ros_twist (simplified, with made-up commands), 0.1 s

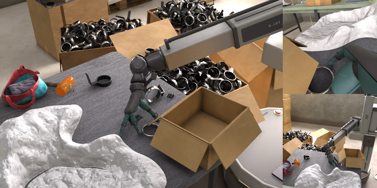R 222 722 639, -66 -7 -75, -6 100 -4, 93, tips 15 -8 122, 20 86 123, 4 150 97, -9 32 79, -19 33 72. Camera -581 1331 1521, 65 -48 -59, -62 -78 -4

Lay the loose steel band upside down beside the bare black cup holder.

twist: {linear: {x: -0.017, y: -0.002, z: -0.028}, angular: {x: 0.00, y: 0.00, z: 0.00}}
gripper: {position: 0.093}
thumb: {thumb_x: 0.000, thumb_y: 0.000, thumb_z: 0.000}
index: {index_x: 0.000, index_y: 0.000, index_z: 0.000}
middle: {middle_x: 0.000, middle_y: 0.000, middle_z: 0.000}
ring: {ring_x: 0.000, ring_y: 0.000, ring_z: 0.000}
little: {little_x: 0.000, little_y: 0.000, little_z: 0.000}
